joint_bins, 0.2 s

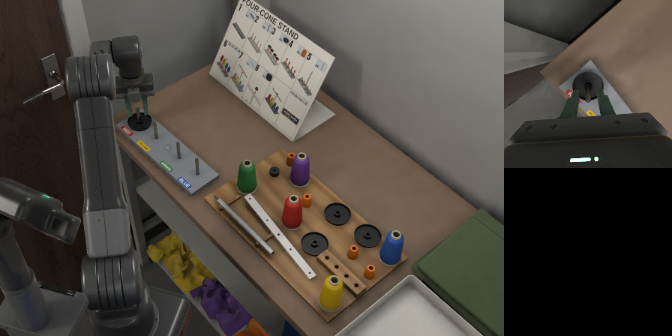R joints -25 56 57 0 67 0, 671 213 69, 0 0 -100, 42 -91 0, 33. Torso joints 418. Base. Camera -595 -490 1469, 63 18 -76, 28 -96 1

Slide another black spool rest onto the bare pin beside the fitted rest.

133 115 132 128 137 132 77 128 128 128 128
